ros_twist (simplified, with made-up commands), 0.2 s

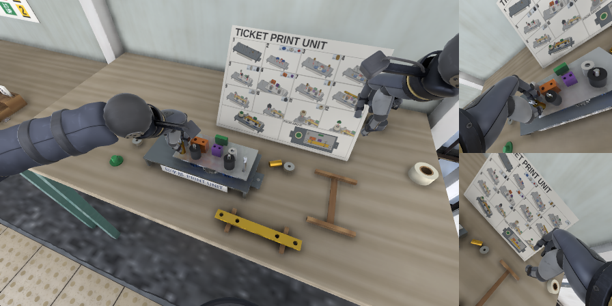R 489 -290 1053, 0 0 -100, 100 -9 0, 24, tips 15 20 124, 15 74 126, 7 44 74, -10 40 66, -21 39 60. L 527 120 940, 4 1 -100, -97 24 -4, 7, tips 15 -35 124, 24 -56 125, 6 -58 125, -10 -43 56, -22 -41 51. Base. Head 0 50. Camera 139 -11 1374, 64 1 -77, 0 -100 -1

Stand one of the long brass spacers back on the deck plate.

right_twist: {linear: {x: 0.000, y: 0.000, z: 0.000}, angular: {x: 0.00, y: 0.00, z: 0.00}}
right_gripper: {position: 0.024}
right_thumb: {thumb_x: 0.000, thumb_y: 0.000, thumb_z: 0.000}
right_index: {index_x: 0.000, index_y: 0.000, index_z: 0.000}
right_middle: {middle_x: 0.000, middle_y: 0.000, middle_z: 0.000}
right_ring: {ring_x: 0.000, ring_y: 0.000, ring_z: 0.000}
right_little: {little_x: 0.000, little_y: 0.000, little_z: 0.000}
left_twist: {linear: {x: 0.000, y: 0.000, z: 0.000}, angular: {x: 0.00, y: 0.00, z: 0.00}}
left_gripper: {position: 0.006}
left_thumb: {thumb_x: -0.001, thumb_y: 0.070, thumb_z: 0.020}
left_index: {index_x: 0.014, index_y: -0.041, index_z: 0.011}
left_middle: {middle_x: 0.000, middle_y: -0.046, middle_z: 0.020}
left_ring: {ring_x: 0.000, ring_y: 0.000, ring_z: 0.000}
left_little: {little_x: 0.000, little_y: 0.000, little_z: 0.000}
cmd_vel: {linear: {x: 0.000, y: 0.000}, angular: {z: 0.00}}
head: {pan: 0.00, tilt: 0.00}
